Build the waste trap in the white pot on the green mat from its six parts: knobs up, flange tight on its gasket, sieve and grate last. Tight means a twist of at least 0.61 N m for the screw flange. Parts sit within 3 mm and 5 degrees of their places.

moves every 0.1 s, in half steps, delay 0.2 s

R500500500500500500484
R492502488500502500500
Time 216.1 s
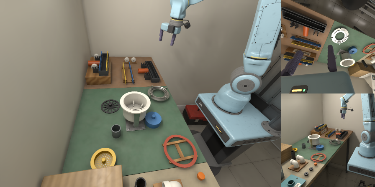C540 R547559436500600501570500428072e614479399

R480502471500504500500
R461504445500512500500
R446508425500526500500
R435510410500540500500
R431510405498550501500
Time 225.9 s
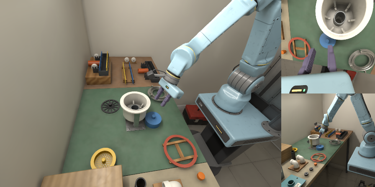C540 R525592354460590480455500589034e598485370

R504518501498524507500
R503522501498528507500e471510535
R501524502499534509500e468514517
R499534496499538511500e456522506
R498544501497540511500e443532493
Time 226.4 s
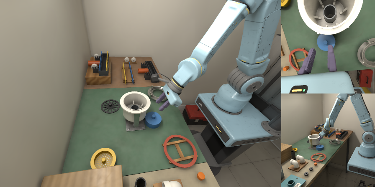C540 R526598355449586492484500599034e593486379

R498542501499530509500e451530484
R499530496499518504500e466522486
R497516499501508502500
hold
hold
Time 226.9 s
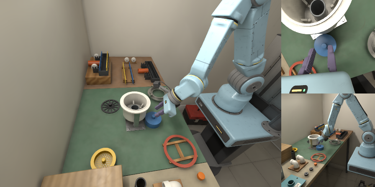C540 R526608355443582506511500599034e581493377

hold
R492512496500500500494
R485526494
R485532494
R492530496498500501500
R499524496
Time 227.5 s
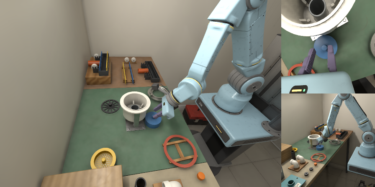C540 R524611355443582507511500599034e577496377

R499518498500500500481
hold
R499502498
hold
hold
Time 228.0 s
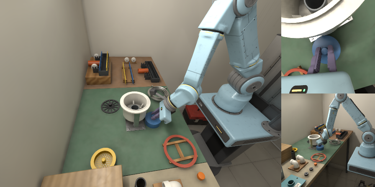C540 R523617354443582506511500599017e571500376

hold
R510492497500500500490
R518484496
R528484495
R532484494
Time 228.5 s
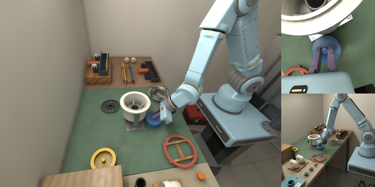C540 R524616353443582506511500599016e572500376

R522466495
R508440498
R501416502501500497500
R499402503
R496402501e588458520
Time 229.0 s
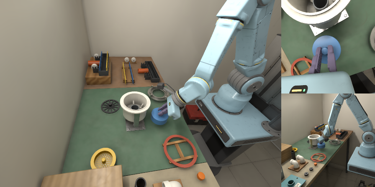C540 R529605352443582506511500599016e582492375

R490408503500498500500e570468528
R469422508501494497500e542482526
R442436510501490497500
R417466516500488500500
R406494520500488500500
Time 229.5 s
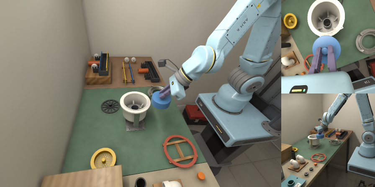C540 R524580353443582504508500600016e603482380

R409516519500490500500
R427524515500492500500
R455524510500494500500
R477522506
R490516501
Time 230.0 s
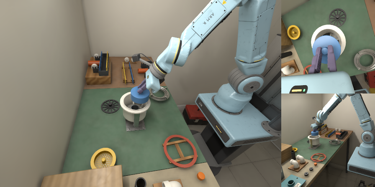C540 R502581358443582499499500600016e589488386

R497508499
hold
hold
R500502500501500502500
R496520499499500504500
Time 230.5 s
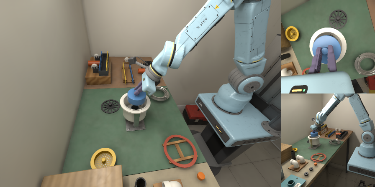C540 R500584358443582499498500600016e585490386

R494540496499500504500
R494554496
R499558498501500502500e467522477
R498552501e467522496
R498540501499500503500
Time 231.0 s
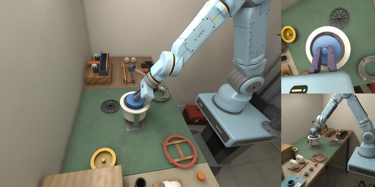C540 R499593357441581499498500600016e582492380

R499530498
R499520498
R500512500
hold
hold
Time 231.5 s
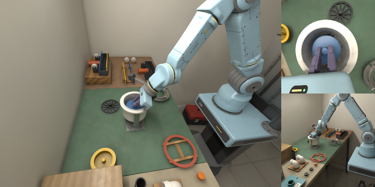C540 R499602358440580499498500600016e575497380

R501502502500500494500
R501500502501500491500
R500498500501500496500
R500502500
R500506500
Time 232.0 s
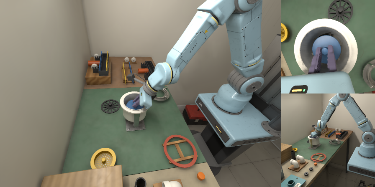C540 R499602358443582499498500600016e575497379

R500506500
hold
hold
R500502500
hold
R500502500500500500512
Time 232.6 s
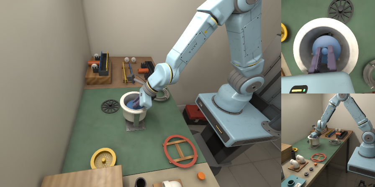C540 R499603358443582499498501600016e575497379

R501502502
hold
hold
R501498502
hold
hold
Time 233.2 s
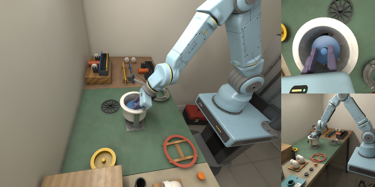C540 R500603358443582499498501600028e575497379

hold
hold
R500482500
R502460499
R506448492500496500500
R513450483500490500500
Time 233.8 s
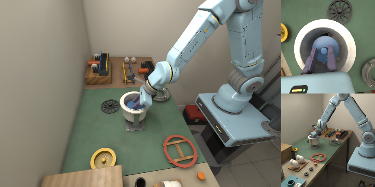C540 R499600358443582499499501600028e576496378

R531460458500470500500
R547472432501448502500
R554486421499436504500
R556498421497430505500e519490494
R558510425497430503500e512496477
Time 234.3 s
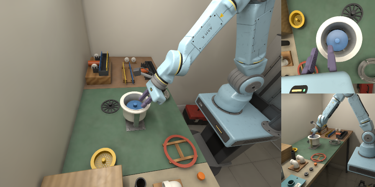C540 R507589347445581483470500596028e586490381

R556518427497430503500e497504478
R555528430497430503500e477512493
R556542431496426501500
R553558437494424502500
R544572448494426502500
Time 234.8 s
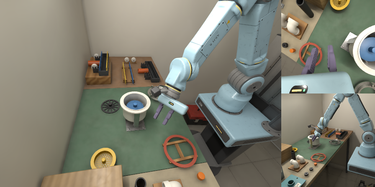C540 R523593327464579450418500558028e587489378

R529574467494438500500
R518570484496456499500
R510556492497472499500
R505538496500486500500
R503522497500494500500
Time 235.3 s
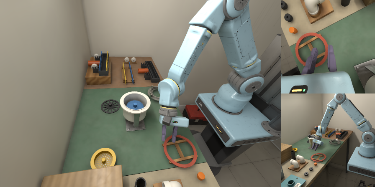C540 R532612317496576435400500505028e568503379

R502510499
hold
hold
R501516491500500500493
R503534484498500501500
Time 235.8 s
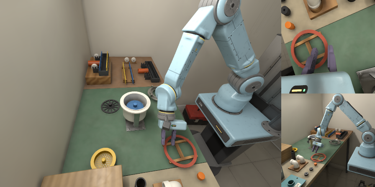C540 R532616317500576435400500501028e563508379

R505534488
R505522496
R504510499
hold
hold
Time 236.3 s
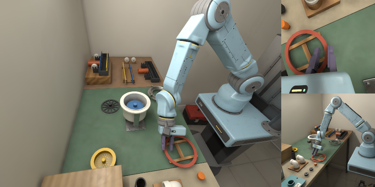C540 R533622314499575434400500501021e558513380

R500500500500500500486
hold
hold
hold
hold
